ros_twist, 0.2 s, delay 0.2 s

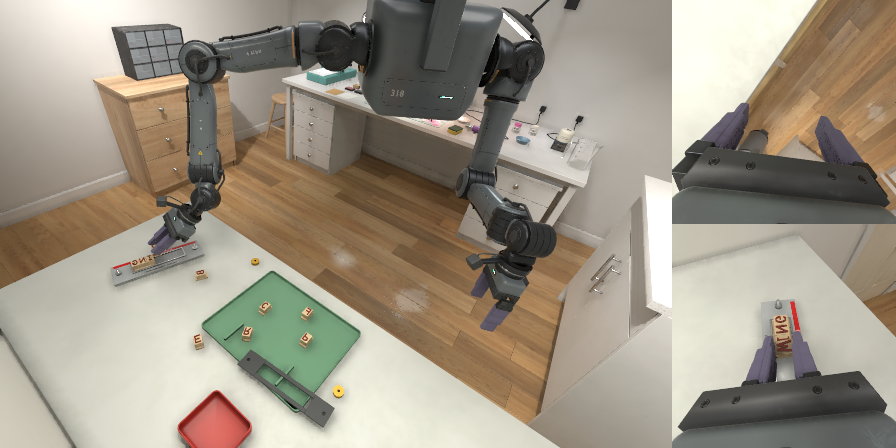R 242 -738 871, 34 -70 -63, -84 -53 13, 25. L 520 124 977, 8 -12 -99, -98 19 -10, 94. Base. Camera 973 -303 1580, -77 10 -63, 5 99 10

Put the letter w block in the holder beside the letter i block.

right_twist: {linear: {x: 0.003, y: -0.001, z: -0.038}, angular: {x: 0.03, y: -0.03, z: 0.00}}
right_gripper: {position: 0.021}
left_twist: {linear: {x: 0.000, y: 0.000, z: 0.000}, angular: {x: 0.00, y: 0.00, z: 0.00}}
left_gripper: {position: 0.094}
cmd_vel: {linear: {x: 0.000, y: 0.000}, angular: {z: 0.00}}
